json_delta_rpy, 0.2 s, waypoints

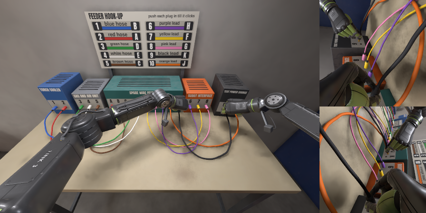R 616 -360 78, 63 -7 -77, 11 99 0, 4, tips 15 34 124, 15 61 125, 7 45 63, -10 43 56, -22 42 50. L 648 -100 79, 67 1 -74, -2 100 0, 5, tips 16 -33 124, 16 -61 125, 7 -45 63, -10 -43 56, -22 -42 51. Base. Camera 110 -2 518, 79 1 -62, 1 -100 0

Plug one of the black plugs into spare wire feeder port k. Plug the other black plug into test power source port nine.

{"right": {"position": {"x": 8.3, "y": -2.0, "z": -11.7}, "rotation": {"roll": 0.0, "pitch": 0.2, "yaw": 0.0}, "grip": 0.00, "thumb": {"thumb_x": 3.7, "thumb_y": 28.9, "thumb_z": -12.9}, "index": {"index_x": 5.9, "index_y": -28.4, "index_z": -13.1}, "middle": {"middle_x": 0.0, "middle_y": 0.1, "middle_z": 0.0}, "ring": {"ring_x": -0.3, "ring_y": -0.6, "ring_z": -0.1}, "little": {"little_x": 0.7, "little_y": -0.8, "little_z": 0.6}}, "left": {"position": {"x": 8.4, "y": 0.0, "z": -12.5}, "rotation": {"roll": 0.1, "pitch": 0.1, "yaw": 0.0}, "grip": 0.00, "thumb": {"thumb_x": 4.6, "thumb_y": -31.1, "thumb_z": -14.1}, "index": {"index_x": 5.2, "index_y": 29.8, "index_z": -14.9}, "middle": {"middle_x": 0.0, "middle_y": -0.1, "middle_z": 0.1}, "ring": {"ring_x": -0.3, "ring_y": 0.5, "ring_z": 0.5}, "little": {"little_x": 0.5, "little_y": 0.0, "little_z": 0.0}}}
